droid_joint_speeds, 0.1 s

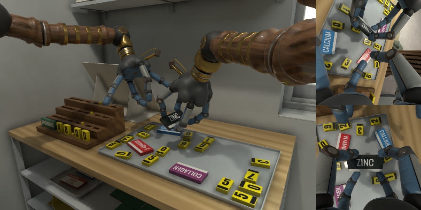R joints 72 42 -97 98 57 -63 98, 676 -210 119, 30 44 -84, 36 -88 -33, 75, tips 0 -47 178, 47 0 178, -1 47 178, -48 0 178. L joints 11 50 -61 57 80 -88 89, 687 -89 169, -36 -50 -79, -45 -65 62, 19, tips 0 19 179, 146 0 157, 0 -19 179, -146 0 157. Torso joints 541. Base. Camera -33 -386 377, 91 32 -28, 32 -95 -2

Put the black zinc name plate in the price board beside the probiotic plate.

[0.61, -0.56, -0.28, 0.01, 0.45, 0.69, -0.49, 0.70, 0.000, 0.000, 0.000, 0.000, 0.000, 0.000, 0.000, 0.000, 0.000, 0.000, 0.000, 0.000, -0.01, 0.01, 0.00, -0.01, 0.00, 0.00, -0.01, 0.90, 0.000, 0.000, 0.000, 0.000, 0.000, 0.000, 0.000, 0.000, 0.000, 0.000, 0.000, 0.000, -0.002, 0.000, 0.000, 0.00]
